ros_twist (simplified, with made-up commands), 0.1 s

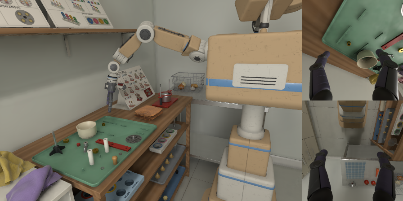R 283 14 329, 0 0 -100, 0 100 0, 126, tips 0 -74 146, 0 74 147. L -192 758 134, -17 17 -97, -71 -70 0, 122, tips 0 69 146, 0 -69 147. Base. Camera -992 26 518, 83 46 -33, 47 -88 -5

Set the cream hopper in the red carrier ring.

right_twist: {linear: {x: -0.005, y: 0.000, z: 0.001}, angular: {x: 0.00, y: 0.00, z: 0.00}}
right_gripper: {position: 0.126}
right_thumb: {thumb_x: 0.000, thumb_y: 0.000, thumb_z: 0.000}
right_index: {index_x: 0.000, index_y: 0.000, index_z: 0.000}
left_twist: {linear: {x: -0.092, y: 0.032, z: -0.030}, angular: {x: 0.01, y: 0.02, z: 0.00}}
left_gripper: {position: 0.121}
left_thumb: {thumb_x: 0.000, thumb_y: 0.000, thumb_z: 0.000}
left_index: {index_x: 0.000, index_y: 0.000, index_z: 0.000}
cmd_vel: {linear: {x: 0.000, y: 0.000}, angular: {z: 0.00}}
